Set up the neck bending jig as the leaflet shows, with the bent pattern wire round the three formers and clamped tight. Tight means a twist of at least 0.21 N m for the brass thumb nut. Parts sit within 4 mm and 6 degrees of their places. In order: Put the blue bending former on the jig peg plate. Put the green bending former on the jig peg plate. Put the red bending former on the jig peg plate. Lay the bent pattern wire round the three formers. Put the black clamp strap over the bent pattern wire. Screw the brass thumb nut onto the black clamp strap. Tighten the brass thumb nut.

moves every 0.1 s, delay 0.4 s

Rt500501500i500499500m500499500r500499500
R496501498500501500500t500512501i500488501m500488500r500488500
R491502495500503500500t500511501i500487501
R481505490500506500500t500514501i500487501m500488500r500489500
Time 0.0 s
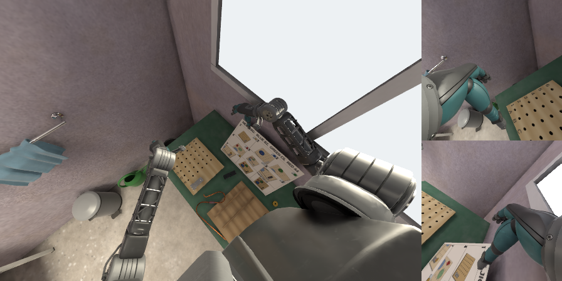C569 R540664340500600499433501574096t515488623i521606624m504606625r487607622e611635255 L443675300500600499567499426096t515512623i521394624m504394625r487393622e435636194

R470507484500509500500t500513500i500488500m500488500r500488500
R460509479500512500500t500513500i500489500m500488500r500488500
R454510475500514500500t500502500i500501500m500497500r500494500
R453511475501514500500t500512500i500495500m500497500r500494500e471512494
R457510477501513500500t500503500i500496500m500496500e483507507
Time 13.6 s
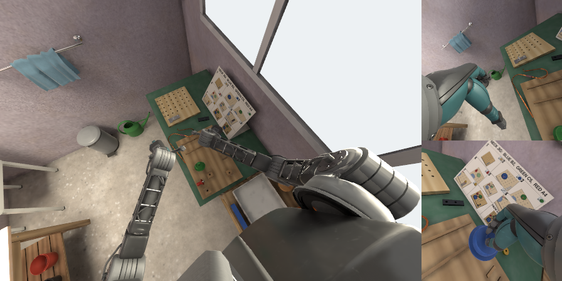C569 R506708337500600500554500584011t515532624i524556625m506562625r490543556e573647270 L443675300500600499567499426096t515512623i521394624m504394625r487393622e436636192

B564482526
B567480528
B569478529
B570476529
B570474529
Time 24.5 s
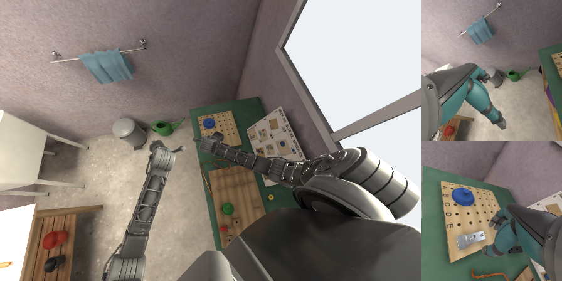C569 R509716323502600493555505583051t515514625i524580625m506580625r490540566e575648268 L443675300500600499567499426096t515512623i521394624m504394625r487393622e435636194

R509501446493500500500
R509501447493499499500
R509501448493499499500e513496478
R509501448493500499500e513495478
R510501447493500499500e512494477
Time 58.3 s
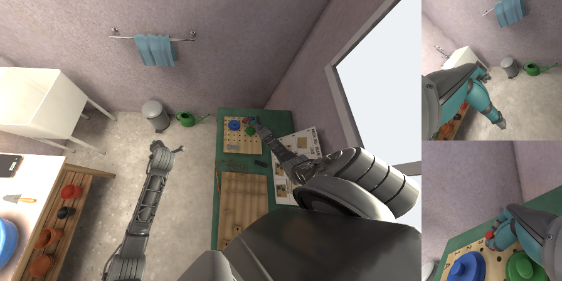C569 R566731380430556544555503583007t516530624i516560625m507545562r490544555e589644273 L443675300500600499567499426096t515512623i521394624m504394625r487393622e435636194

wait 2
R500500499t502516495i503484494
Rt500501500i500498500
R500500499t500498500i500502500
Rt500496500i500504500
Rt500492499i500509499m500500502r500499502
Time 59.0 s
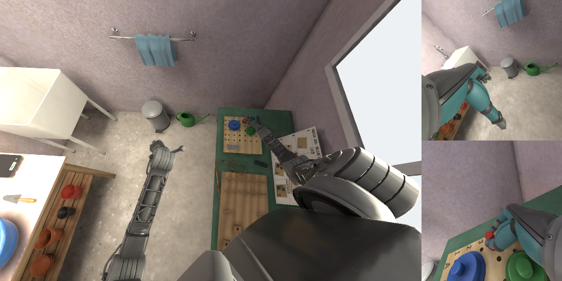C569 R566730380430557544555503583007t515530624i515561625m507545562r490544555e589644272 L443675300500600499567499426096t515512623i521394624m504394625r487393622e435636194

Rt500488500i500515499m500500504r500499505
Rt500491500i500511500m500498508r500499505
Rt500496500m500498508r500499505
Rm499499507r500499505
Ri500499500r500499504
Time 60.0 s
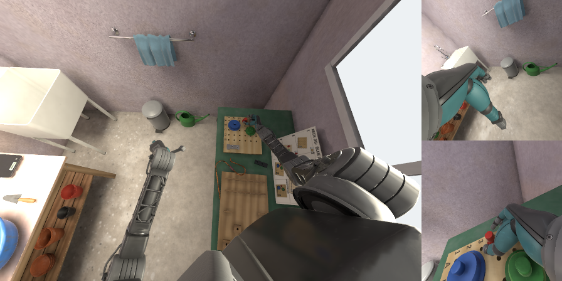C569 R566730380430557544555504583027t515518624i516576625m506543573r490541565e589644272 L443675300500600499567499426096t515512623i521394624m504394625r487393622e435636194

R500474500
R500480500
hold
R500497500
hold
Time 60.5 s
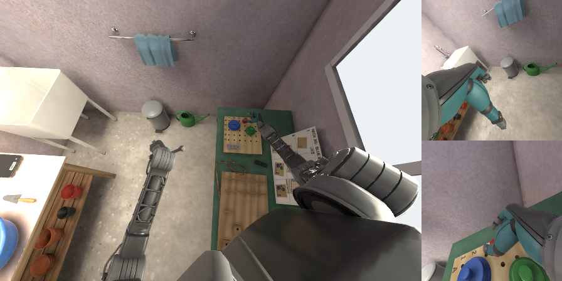C569 R566719380430557544555504583027t515518624i515576625m506543574r490540566e598642265 L443675300500600499567499426096t515512623i521394624m504394625r487393622e435636194

hold
Rt500500501i500501501
Rt500494502i501508502m500501510
Rt500484501i504519501m499510530
Rt500475499i505522499m499538546
Rt500476498i506519498m500553540
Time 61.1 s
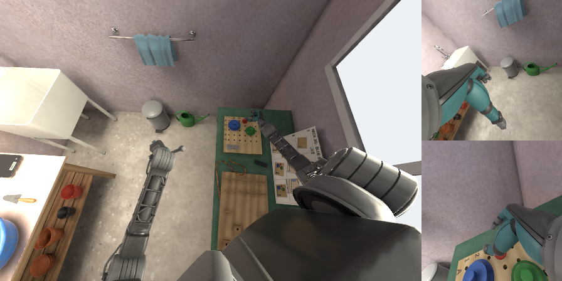C569 R566717380430557544555504583027t515518624i515576626m506543574r490540566e600641264 L443675300500600499567499426096t515512623i521394624m504394625r487393622e435636194

Ri505513498m501547520
Rm501527503
Rm501514499
Rt500499500
hold
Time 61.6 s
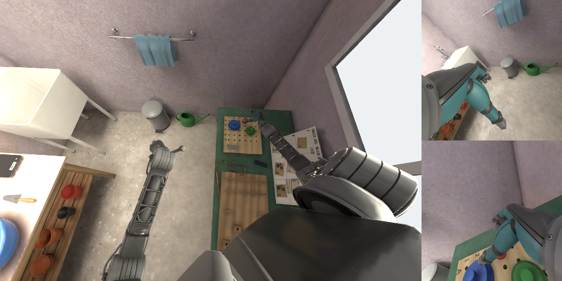C569 R566717380430557544555504583093t515490623i522604625m505592626r490540566e600641264 L443675300500600499567499426096t515512623i521394624m504394625r487393622e435636194

hold
hold
R498500494499501498500t500509501i500496500m500495500
R495500487498501497500t500517501i500488500m500487500
R490500474495502494500t500516501i500489500
R486500465493502491500t500513500i500493499m500488500
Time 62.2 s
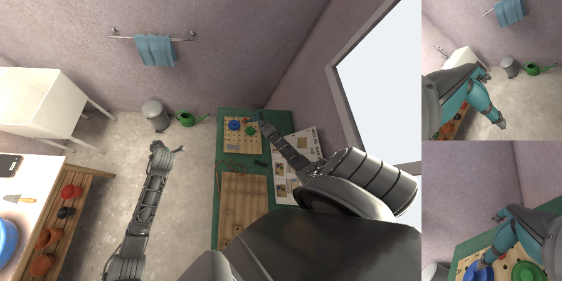C569 R566717380430557544555504583096t515487623i524604625m506606625r490540566e600641264 L443675300500600499567499426096t515512623i521394624m504394625r487393622e435636194

R482499455491503489500t500514500i500491499m500488500
R480499450490504488500t500514500i500488500m500488500e492500456
R480499448489504487500t500513500i500488500m500488500e494497461
R480499449489503487500t500510500i500488500m500488500e502494471
R479499450490503488500t500508500i500488500m500488500e510492481
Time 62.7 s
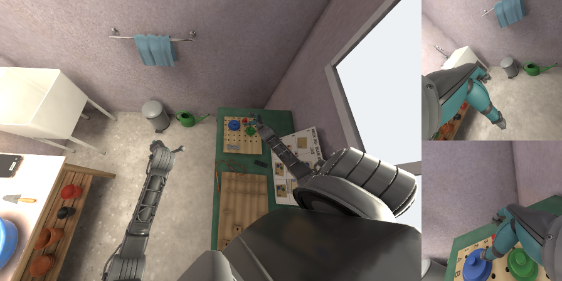C569 R561717365440569540559504581065t515509624i523590625m506589625r490540566e599642249 L443675300500600499567499426096t515512623i521394624m504394625r487393622e435636194

R479500450490504487500t500499500i500499500m500499500e515491491
R479500449489504487500t501510498i500495499m500495499r500500498e515492500
R479500449489503487500t500501500i500498500m500498500r500499500e514494507
R479500449489503487500t501511498i500491499m500492499r500500499e511497512
R480501449489503487500t499498501i500497501m500498501r500500501e502502509
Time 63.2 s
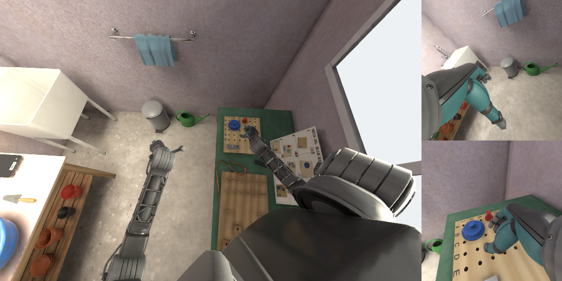C569 R553716341458585531565505576033t515524624i523572625m506572625r490540566e600639235 L443675300500600499567499426096t515512623i521394624m504394625r487393622e435636194

R479501449489504487500t500506499i500497499m500497499r500501500e493506506
R478502449489504488500t499495501i500501500m500501500r500500501e487508505
R480505454490503488500m500501500e485509510
R483511460491502489500e485509515
R488519470493502492500e486509517
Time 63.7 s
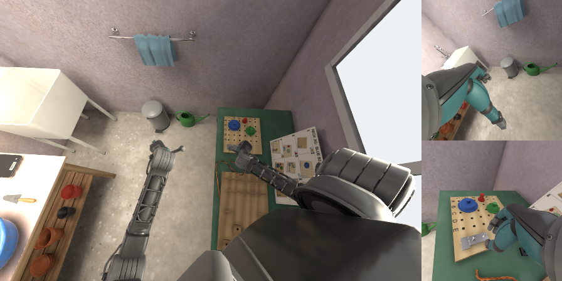C569 R542716311483598514572502570023t515529624i523567625m506567625r490540565e603639238 L443675300500600499567499426096t515512623i521394624m504394625r487393622e435636194

R492527481495501495500e485508511
R497530491e486507506
R499528497e490505509
R500520500499500500500e496503513
R500512502e498502512
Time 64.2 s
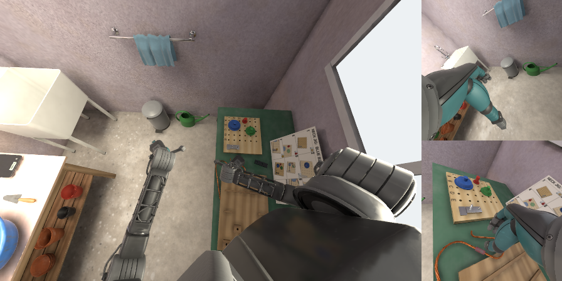C569 R536722293499600502575499566027t515526624i523567625m506568625r490540566e595643243 L443675300500600499567499426096t515512623i521394624m504394625r487393622e435636194

R500505501e500501507
hold
hold
hold
hold
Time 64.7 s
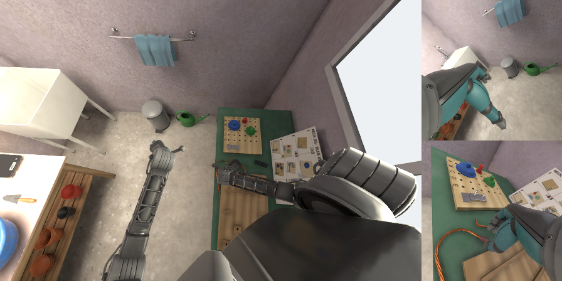C569 R535732292500600501575500566027t515526624i523567625m506568625r490540566e593645248 L443675300500600499567499426096t515512623i521394624m504394625r487393622e435636194

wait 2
R500501500t501503500m500499500
R501503500t501507499i500498500m500497500r500500498
R501504500t500502500i500500501m500499500r501500500
R501505500t500498500r500500501
R501505500r500500501
R500505500
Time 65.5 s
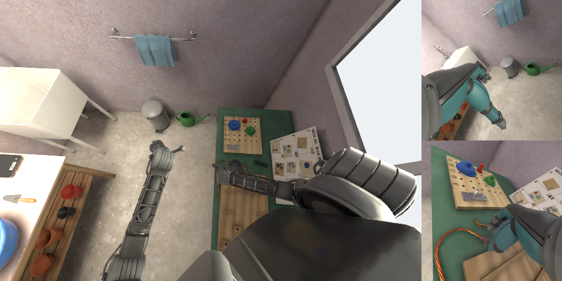C569 R535733291500600500575500566022t515530624i523567625m506566625r490540565e593644248 L443675300500600499567499426096t515512623i521394624m504394625r487393622e435636194

R500505500
R500506500
R500506500
R500505500
R500505500
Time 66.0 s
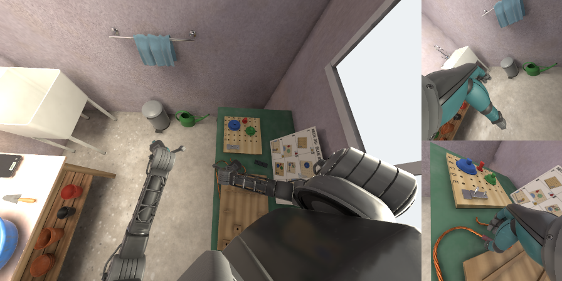C569 R535736291500600500575500566026t515526624i523568626m506567625r490540566e592645248 L443675300500600499567499426096t515512623i521394624m504394625r487393622e435636194

R500505500
R500506500
R500506499
R500505499
R500505500
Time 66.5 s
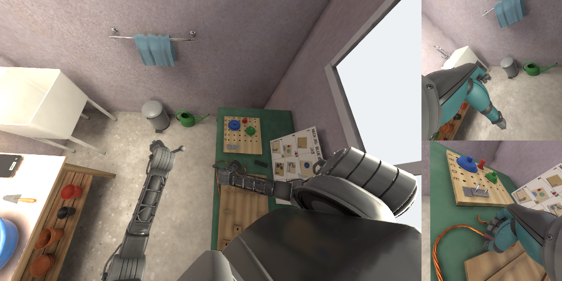C569 R536739291500600500575500566026t515526624i523568626m506567625r490540566e590645248 L443675300500600499567499426096t515512623i521394624m504394625r487393622e435636194

R500500500i500500499
hold
hold
hold
hold
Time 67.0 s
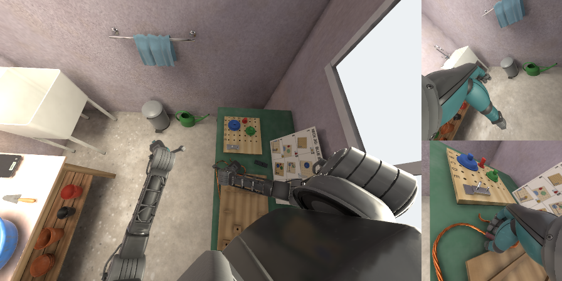C569 R536740291500600501575500566026t515526624i523567626m506567625r490540566e590646248 L443675300500600499567499426096t515512623i521394624m504394625r487393622e435636194

hold
R500499500t500501500i500499500m500498500
R500498500t500504500i500497500m500496500
Rm500496500
Rt500504500i500497500m500496500
Rt500503500i500497500m500496500
Rt500503500i500497500m500496500
Rt500503500i500496500m500495500
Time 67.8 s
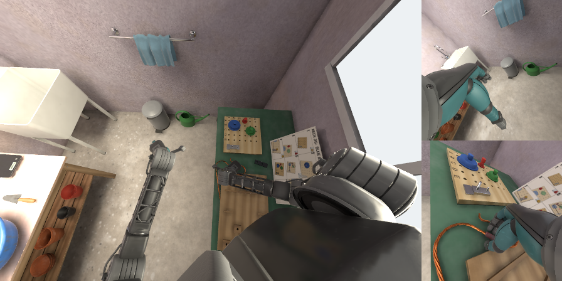C569 R535740291500600500575500566022t515528624i523566625m506564625r490540566e590645248 L443675300500600499567499426096t515512623i521394624m504394625r487393622e435636194

Rt500503500m500495500
Rt500503500i500496500m500498500
Rt500499500i500496500m500501499
Ri500496500m500501499
Ri500498500
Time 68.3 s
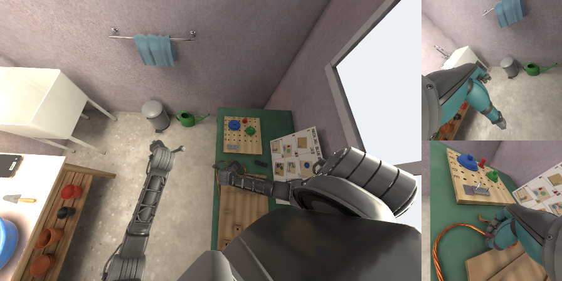C569 R536740291500600500575500566011t515533624i523560625m506558626r490540566e590645248 L443675300500600499567499426096t515512623i521394624m504394625r487393622e435636194

Rt501510498i499497499m500495499r500500499
Rt502520494i499493497m499491497r500500497
Rt503526490i498489495m499488495
Rt502524490m499488494r500500497
Rt502524490i498488495m499488494r500500497
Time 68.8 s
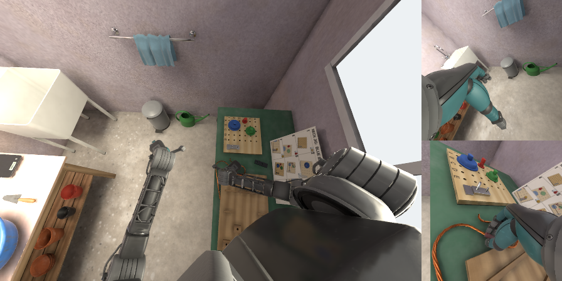C569 R535740291500600500575500566008t515534624i523557625m506557625r490540565e590645248 L443675300500600499567499426096t515512623i521394624m504394625r487393622e435636194

hold
R500497500r500500497
R500494500
R500488500m500488494r500501497
R500481501
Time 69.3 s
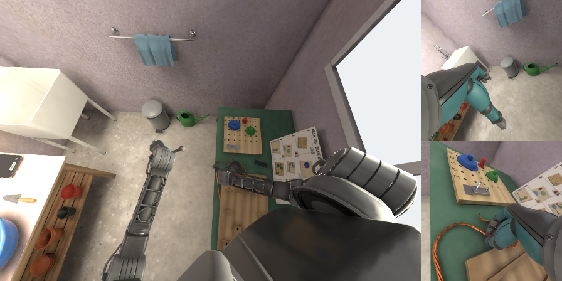C569 R536740291500600500575500566006t515535624i524556625m505557625r490540561e590645248 L443675300500600499567499426096t515512623i521394624m504394625r487393622e435636194

R500471501
R500465501r500501498
R502463505500501500500
R504466512e513495505
R508474524500502500500e511496512
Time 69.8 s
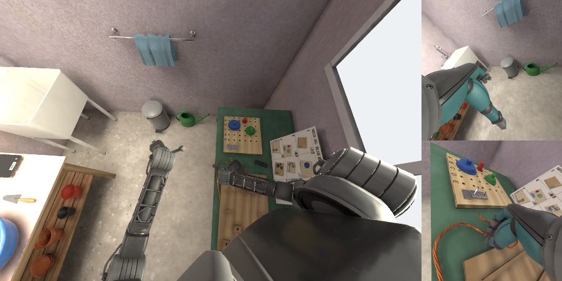C569 R535732291500600500575500566006t515535624i524556625m506557625r490541558e593644247 L443675300500600499567499426096t515512623i521394624m504394625r487393622e435636194

R512484535500502501500e508498516
R514492544501503501500e505499518
R516497550501504501500e503499521
R518499552501504502500
R518500552500504502500
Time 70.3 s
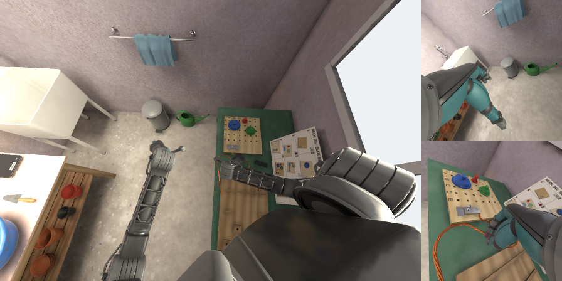C569 R539717300499600500577500564006t515535624i524556625m506557625r490542556e599642250 L443675300500600499567499426096t515512623i521394624m504394625r487393622e435636194

R518499551500504501500
R517499552501504501500
R518499552501503502500e498498526
R519499551501503502500e498497527
R518499552501504502500e495497527
